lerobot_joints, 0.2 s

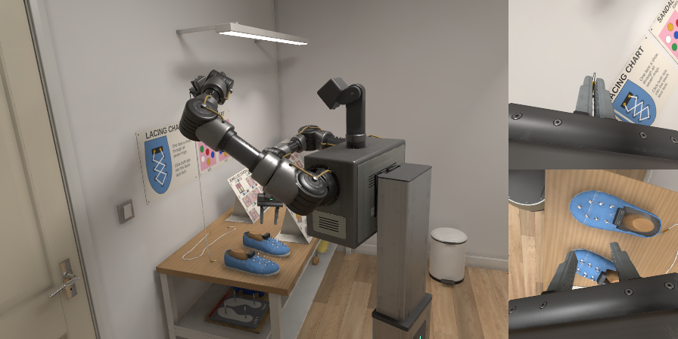R joints 97 11 -102 102 -71 1 46, 493 -37 220, 5 13 -99, 70 71 13, 50. L joints 128 26 -88 86 -49 -37 -113, 715 125 803, 98 -18 3, -6 -44 -89, 5. Torso joints 847. Base. Camera -529 1066 852, 68 -69 -25, -72 -69 -7
{"right_j1.pos": 96.5, "right_j2.pos": 10.8, "right_j3.pos": -102.0, "right_j4.pos": 101.9, "right_j5.pos": -70.8, "right_j6.pos": 0.9, "right_j7.pos": 45.6, "right_grip.pos": 45, "left_j1.pos": 128.2, "left_j2.pos": 25.5, "left_j3.pos": -88.1, "left_j4.pos": 86.1, "left_j5.pos": -48.8, "left_j6.pos": -36.8, "left_j7.pos": -113.0, "left_grip.pos": 4, "t1.pos": 846.8, "forward.pos": 0.0, "left.pos": 0.0, "turn_left.pos": 0.0}

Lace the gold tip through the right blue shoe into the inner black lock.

{"right_j1.pos": 96.5, "right_j2.pos": 10.8, "right_j3.pos": -101.9, "right_j4.pos": 101.9, "right_j5.pos": -70.9, "right_j6.pos": 0.9, "right_j7.pos": 45.7, "right_grip.pos": 45, "left_j1.pos": 128.2, "left_j2.pos": 25.6, "left_j3.pos": -88.1, "left_j4.pos": 86.1, "left_j5.pos": -48.8, "left_j6.pos": -36.8, "left_j7.pos": -113.0, "left_grip.pos": 0, "t1.pos": 846.8, "forward.pos": 0.0, "left.pos": 0.0, "turn_left.pos": 0.0}
